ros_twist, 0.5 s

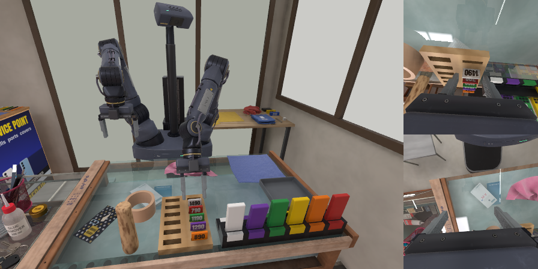R 387 -183 1101, 0 0 -100, 0 100 0, 110. L 614 103 974, 57 3 -82, -6 100 0, 56. Base. Camera 1100 83 1405, -91 8 -40, 8 100 2

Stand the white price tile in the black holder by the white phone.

right_twist: {linear: {x: 0.000, y: 0.000, z: 0.000}, angular: {x: 0.00, y: 0.00, z: 0.00}}
right_gripper: {position: 0.110}
left_twist: {linear: {x: 0.016, y: 0.000, z: -0.024}, angular: {x: 0.00, y: 0.00, z: 0.00}}
left_gripper: {position: 0.056}
cmd_vel: {linear: {x: 0.000, y: 0.000}, angular: {z: 0.000}}
